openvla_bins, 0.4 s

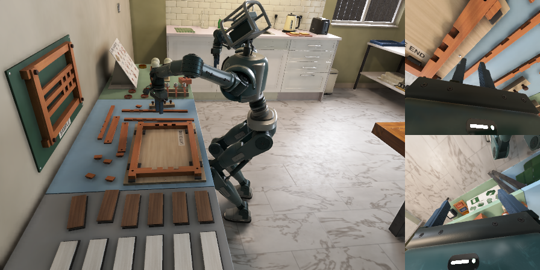R 102 -509 1925, -5 86 50, -19 49 -85, 110. L -237 -134 1455, -5 86 50, -61 -42 67, 29. Base. Camera 712, 5 -86 -50

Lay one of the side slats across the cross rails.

128 128 128 128 128 128 255 124 119 144 125 178 157 67 128 128 128
